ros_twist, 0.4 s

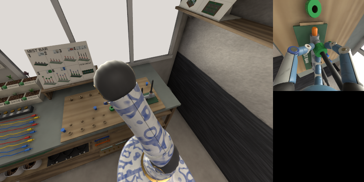R 500 68 855, 40 -20 -89, 79 -43 45, 36, tips 0 -21 147, 23 14 148, -26 13 148. Base. Camera 13 125 1515, 62 -22 -75, -34 -94 0

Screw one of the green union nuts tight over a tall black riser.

twist: {linear: {x: -0.001, y: 0.001, z: 0.001}, angular: {x: 0.00, y: 0.00, z: -0.10}}
gripper: {position: 0.019}
thumb: {thumb_x: 0.000, thumb_y: 0.027, thumb_z: -0.010}
index: {index_x: -0.035, index_y: -0.022, index_z: -0.016}
middle: {middle_x: 0.034, middle_y: -0.019, middle_z: -0.014}
cmd_vel: {linear: {x: 0.000, y: 0.000}, angular: {z: 0.000}}
